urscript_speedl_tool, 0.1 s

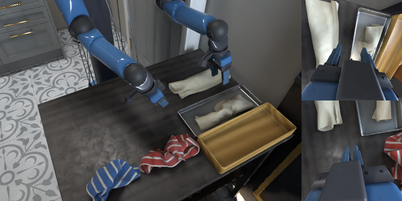R 45 715 610, 44 87 23, 47 0 -88, 14. L 289 680 716, 24 97 -6, 42 -16 -89, 59. Base. Camera 790, 0 76 65, 100 1 0

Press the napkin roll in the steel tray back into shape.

speedl(in_tool([-0.012, 0.002, -0.006, 0.00, 0.00, 0.00]), a=5) # right
rq_move(218) # right
speedl(in_tool([-0.010, 0.000, -0.004, -0.05, -0.05, 0.01]), a=5) # left
rq_move(94) # left
set_base([0.000, 0.000, 0.00])
